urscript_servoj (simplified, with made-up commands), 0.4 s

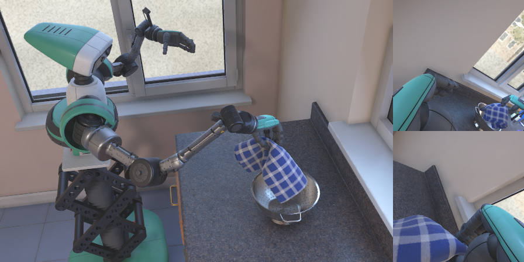R joints 73 53 -20 69 73 -80 -41, 622 -448 267, 35 -9 -93, 78 58 24, 3, tips 10 25 123, 21 42 123, 3 44 124, -12 48 122, -28 49 109. L joints 50 51 -8 134 77 -62 94, 419 77 387, 8 -96 -26, -100 -7 -3, 96, tips 15 12 123, 21 -106 124, 4 -106 125, -13 -107 122, -28 -104 102. Torso joints 272. Camera 241 -1425 1114, 12 79 -60, 98 -20 -7
right: servoj([1.2710, 0.9210, -0.3444, 1.2009, 1.2680, -1.4018, -0.7221])
right: rq_move(248)
right: set_thumb([0.010, 0.025, 0.123])
right: set_index([0.021, 0.042, 0.123])
right: set_middle([0.003, 0.044, 0.124])
right: set_ring([-0.012, 0.048, 0.122])
right: set_little([-0.028, 0.049, 0.109])
left: servoj([0.8779, 0.8840, -0.1468, 2.3358, 1.3490, -1.0888, 1.6402])
left: rq_move(0)
left: set_thumb([0.015, 0.012, 0.123])
left: set_index([0.021, -0.106, 0.124])
left: set_middle([0.004, -0.106, 0.125])
left: set_ring([-0.013, -0.107, 0.122])
left: set_little([-0.028, -0.104, 0.102])
set_torso([0.272])

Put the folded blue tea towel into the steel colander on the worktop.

right: servoj([1.4121, 0.8536, -0.3776, 0.9098, 1.2351, -1.3945, -0.9150])
right: rq_move(255)
right: set_thumb([0.017, 0.049, 0.116])
right: set_index([0.019, 0.031, 0.117])
right: set_middle([0.005, 0.038, 0.120])
left: servoj([0.8768, 0.8845, -0.1456, 2.3360, 1.3499, -1.0885, 1.6395])
